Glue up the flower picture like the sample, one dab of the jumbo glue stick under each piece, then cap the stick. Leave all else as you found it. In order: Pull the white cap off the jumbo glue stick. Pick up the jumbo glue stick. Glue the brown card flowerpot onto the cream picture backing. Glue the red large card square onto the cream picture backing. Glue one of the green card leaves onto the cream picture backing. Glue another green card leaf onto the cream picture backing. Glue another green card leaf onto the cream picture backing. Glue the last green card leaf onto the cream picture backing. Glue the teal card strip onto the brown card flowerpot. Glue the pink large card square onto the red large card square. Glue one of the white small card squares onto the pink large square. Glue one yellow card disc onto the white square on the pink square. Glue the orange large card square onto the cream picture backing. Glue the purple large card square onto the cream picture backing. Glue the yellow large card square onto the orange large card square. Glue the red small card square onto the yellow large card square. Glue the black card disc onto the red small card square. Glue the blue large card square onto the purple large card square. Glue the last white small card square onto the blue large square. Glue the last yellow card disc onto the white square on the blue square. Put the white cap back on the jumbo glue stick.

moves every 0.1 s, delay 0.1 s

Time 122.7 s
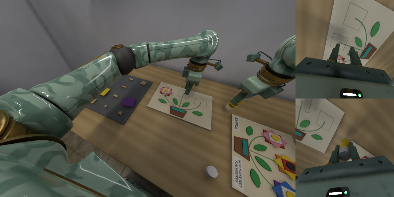C549 R586578314502599514595494530029e607537241 L546589341500600500468500405032e472540331 E532549

hold
hold
hold
hold
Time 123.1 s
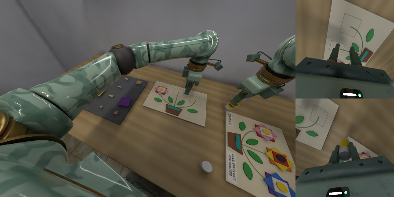C549 R586578314502599514595494530029e608537239 L546589341500600500468500405032e475540330 E532549

L499499499
L491499502500497500500
L482499505500493500536
L468499510500488500500
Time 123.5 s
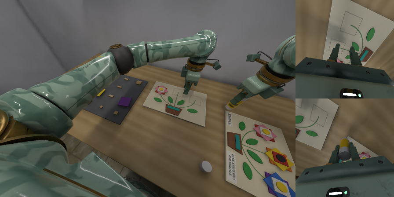C549 R586578314502599514595494530029e608537239 L542589342500600500472500404044e471540332 E532549

L455499513500485500500
L448499515500485500500
L447499515499485500500
L447500515499484500500
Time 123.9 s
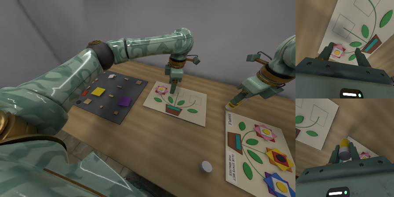C549 R586578314502599514595494530029e608537239 L522589349501600500494500400068e450539337 E532549

L446500516500484501500
L445500516500484501500
L446499515499484500500
L446499515499484500500
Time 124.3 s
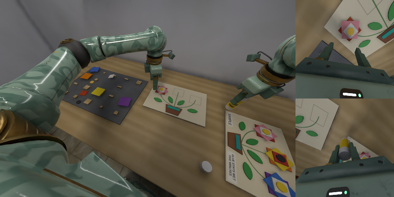C549 R586578314502599514595494530029e608537239 L499589356501600500519500402068e429538337 E532549

L446499516500484501500
L447500516500484501500
L447500516500484500500
L446499515500484500500
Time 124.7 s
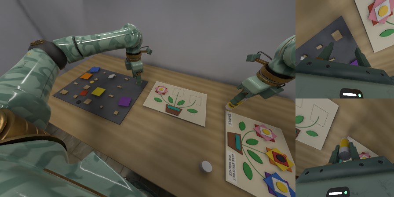C549 R586578314502599514595494530029e608537239 L476589364500600500542500409068e411538331 E532549

R498499500 L447499515500484500500
R493499504501500500500 L446499516500484501500
R486499509 L447500516500485501500
R474499517502500501500 L447500516500485500500
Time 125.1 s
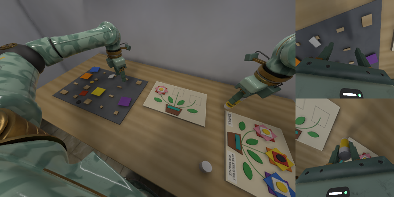C549 R584578315502599514595494530029e607537240 L455589370500600500560500420068e400537326 E532549

R463499523503500501500 L447500515500484500500
R458499527503500501500 L447499515500484500500
R458499528504500501500 L447499515500484500500
R457501528504500501500 L447501516500484500500
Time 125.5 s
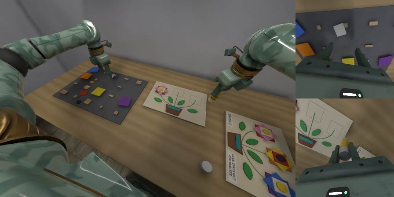C549 R566578328500598518595494530029e596536252 L430589378501600500579499439068e389537318 E532549

R457502528504500501500 L447502516500484501500
R457505528504500501500 L448504515500485501500
R458507527504500501500 L449505515501485500500
R464508523 L457506513501485500500
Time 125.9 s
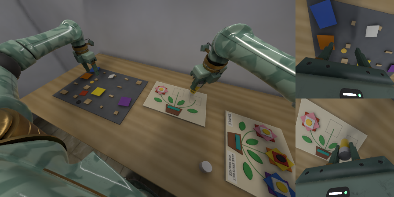C549 R548580340499597523595494529029e581537263 L407591385501600500591499459068e387537316 E532549

R472507518503500501500 L466506510500487501500
R483506512 L479504506500492501500
R492504506 L490503503501496501500
R498501501501500500500 L497501501501498501500
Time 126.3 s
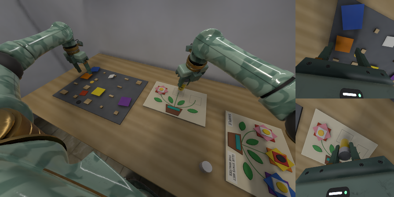C549 R540583346498597525595494529029e572539267 L397593389500600500596500472068e388538317 E532549

hold
R500499499 L500499499
hold
hold
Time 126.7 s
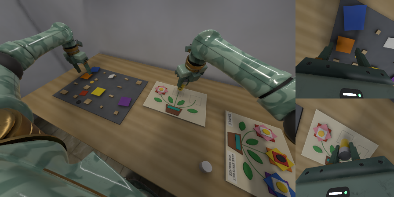C549 R539583346498597526595494529029e573539267 L396593389500600500596501472068e388538317 E532549

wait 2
L500502500
R500500500 L500506499
R500504500 L500509499500501499500
R501507500 L500510498
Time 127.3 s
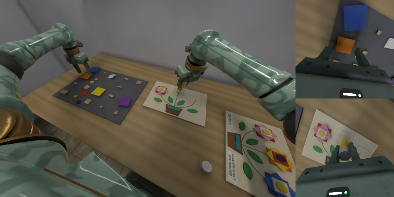C549 R539584346498597526595494529029e572539267 L396595389500600500596500472068e388539317 E532549

R501509501 L500509498
R501508501 L500507499
R500505500 L500504499
hold
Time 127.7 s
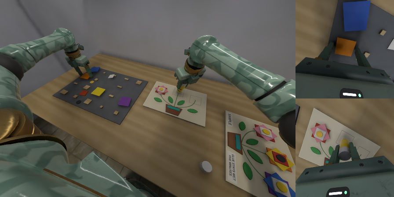C549 R540587347498597526595494529029e572541267 L396599388500600500596500472068e388539316 E532549

hold
L501500500500500500485
hold
hold
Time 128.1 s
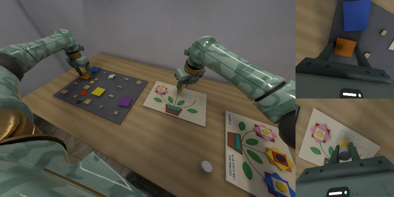C549 R540587347498597526595494529029e572541267 L396599388500600500596500472066e388539317 E532549

L500499500
hold
L500499500500500500497
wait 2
R501494500 L500492500
R501487499 L501485499
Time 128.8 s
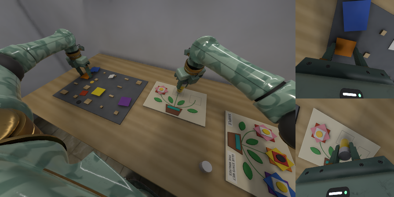C549 R540587347498597526595494529029e572541267 L397598388500600500596500472055e388539316 E532549

R506483495 L507482497500501500500
R514483490 L516483495
R525486484 L531486491
R535489478 L544489488500501500500
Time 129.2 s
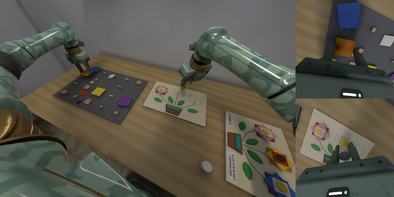C549 R546580343499596526595493529029e579538264 L404591386500600500596500471055e387538316 E532549

R540493474 L550491487500502500500
R542496473 L552494486e505497505
R541498474 L551498486499501500500e510497510
R539499475 L551499486
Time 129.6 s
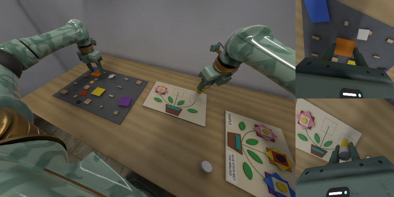C549 R563578332498596526595494529029e595539253 L425589381500600500595501469055e389537318 E532549

R535500478 L552500486499502499500
R528500482 L552499486500502499500
R516499489 L551499487
R507499494 L551499487500501500500
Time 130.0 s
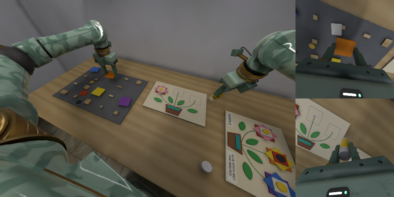C549 R575578324498597526595494529029e604540245 L448589374500600500594500467055e397537324 E532549

R503499498 L551500486499502500500
L552499486
L551499487500501499500
L551499486500502499500e532496515
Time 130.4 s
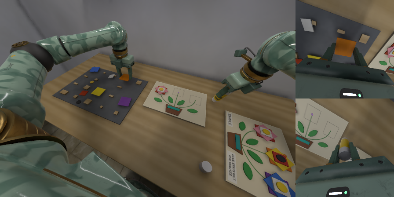C549 R576578324499597526595494529029e604539244 L471589368500600500594500465055e409537331 E532549

L550499486
L552499486
L552499486500501500500
L551499486501502500500
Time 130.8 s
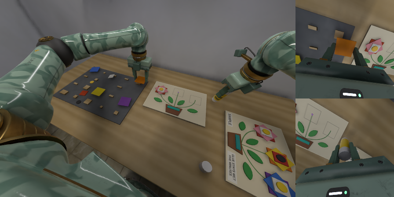C549 R576578324499597526595494529029e604539244 L493589362500600499593500463055e426536336 E532549

L551499486
L550499487500501499500
L551502486500502499500
L552505486
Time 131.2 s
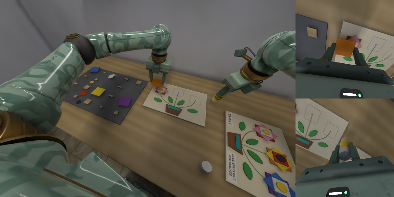C549 R576578324499597526595494529029e604539244 L515589356500600500592500461055e446535338 E532549

L549508487500501499500
L545511488500501499500
L537512490
L529512492501501500500
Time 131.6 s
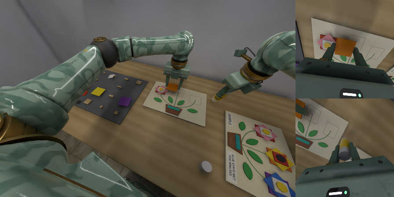C549 R576578324499597526595494529029e604539244 L534594351500600500592500460055e464537334 E532549

L517509495
L507506498500501499500
R499499499
L500500500
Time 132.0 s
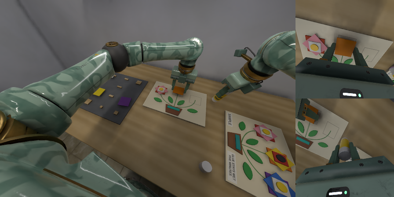C549 R576578324499597526595494529029e604539244 L539597350500600500591500459055e469539333 E532549

hold
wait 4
L499499499
hold
hold
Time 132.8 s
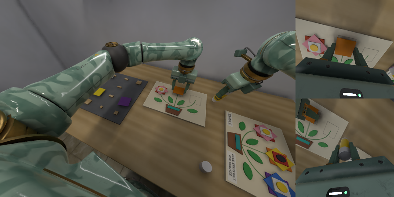C549 R576578324498597526595494529029e604539244 L539597350500600500591500459055e469539333 E532549

hold
L501504500500499500500
L502509500
L501508499
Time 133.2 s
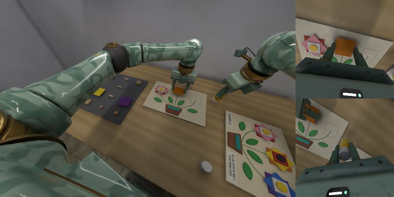C549 R576578324499597526595494529029e604539244 L540599350500600500591500460055e470540333 E532549

L500504499500500500509
L500501499
hold
hold
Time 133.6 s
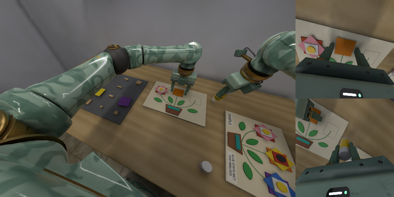C549 R576578324498597526595494529029e604539244 L540600350500600500591500460064e470541332 E532549

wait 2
L499492500
L498484499
L492480497500499500500
L484480496500498500504
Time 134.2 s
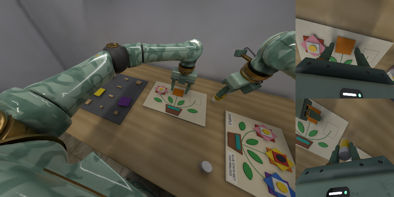C549 R576578324498597526595494529029e604539244 L539596349500600500592500460064e468538333 E532549

L471483493500497500500
L459487490500497500500
L453491489500496500500
L451494489500496501500
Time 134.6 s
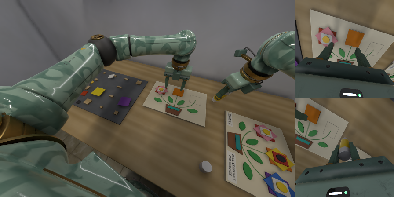C549 R576578324498597526595494529029e604539244 L526589346501600500593499464068e451534337 E532549

L451497488499496501500
L452499488499496501500
L452500489499496501500
L451501489499497501500
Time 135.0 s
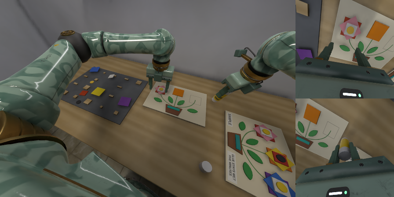C549 R576578324498597526595494529029e604539244 L505588342501600501595500469068e430532337 E532549

L451502488500497500500
L452503488500496500500
L452505488499496501500
R496499501 L454507489499496501500
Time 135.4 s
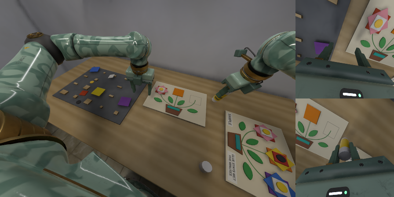C549 R576578324498597526595494529029e604539244 L484589337501600501597499475068e409533331 E532549

R479502509 L460508491499497501500
R462505518 L467507492500497501500
R460511519 L478506495
R470514514 L490504498
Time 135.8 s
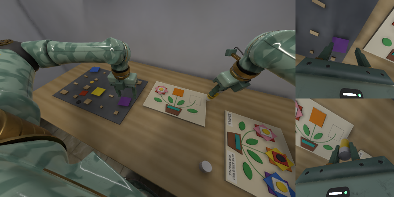C549 R565580329499597525595494529029e597540252 L468592334500600501598500479068e396535323 E532549

R484510507 L497502499
L499500499500499500500
hold
hold
